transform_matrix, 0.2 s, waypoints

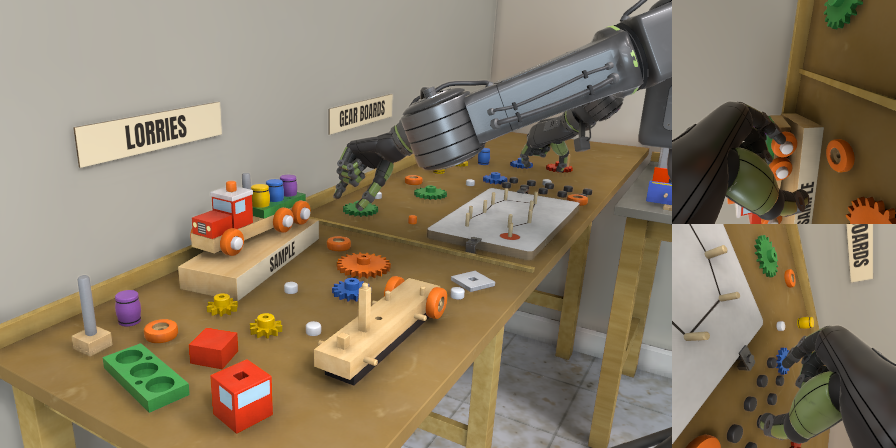R 353 -343 888, 10 -55 -83, 99 14 2, 38, tips 15 11 125, 15 83 125, 6 44 74, -10 41 66, -22 39 59. L 563 162 900, 26 56 -78, -92 38 -3, 38, tips 15 -10 124, 15 -83 125, 6 -43 74, -10 -40 66, -21 -39 59. Base. Camera -32 1103 1244, 52 -78 -34, -83 -56 1
right matrix: -0.104 0.990 0.099 0.353 0.821 0.142 -0.554 -0.343 -0.562 0.024 -0.827 0.888; gripper: 0.038; thumb: 0.015 0.011 0.125; index: 0.015 0.083 0.125; middle: 0.006 0.044 0.074; ring: -0.010 0.041 0.066; little: -0.022 0.039 0.059
left matrix: -0.284 -0.923 0.261 0.563 -0.731 0.384 0.563 0.162 -0.620 -0.031 -0.784 0.900; gripper: 0.038; thumb: 0.015 -0.010 0.124; index: 0.015 -0.083 0.125; middle: 0.006 -0.043 0.074; ring: -0.010 -0.040 0.066; little: -0.021 -0.039 0.059
base: 0.000 0.000 0.000

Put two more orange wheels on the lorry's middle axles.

right matrix: -0.057 0.996 0.062 0.306 0.749 0.084 -0.657 -0.364 -0.660 0.009 -0.751 0.875; thumb: 0.015 0.010 0.125; little: -0.021 0.039 0.059
left matrix: -0.321 -0.876 0.359 0.575 -0.599 0.482 0.640 0.168 -0.734 -0.009 -0.679 0.878
